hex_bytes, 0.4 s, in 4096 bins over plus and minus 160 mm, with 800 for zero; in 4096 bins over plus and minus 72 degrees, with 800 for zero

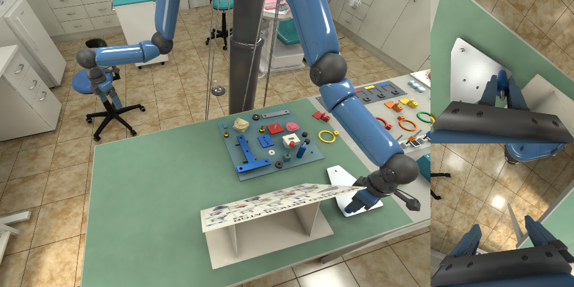R -524 650 778, 0 100 0, 85 0 -53, 94. L 437 692 273, 0 100 0, -77 0 -63, 25. Base. Camera 761, -3 79 62, 100 4 0

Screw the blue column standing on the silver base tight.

8008008008008008000007FF7F880280080081B94E800800800
